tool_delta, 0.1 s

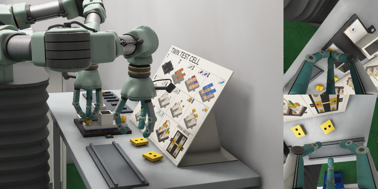R 4 435 1225, 0 100 1, -32 1 -95, 55, tips 0 -35 146, 31 17 147, -31 18 147. L -153 468 1439, 0 100 0, -2 0 100, 7, tips 0 11 146, 10 -6 147, -10 -6 147. Base. Camera 535, 1 27 96, 100 -4 0

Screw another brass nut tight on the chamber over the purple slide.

R500500500500500500501t500500500i500500500m500500500 L499500508500500503501t500500500i501500500m500500500 B500500500
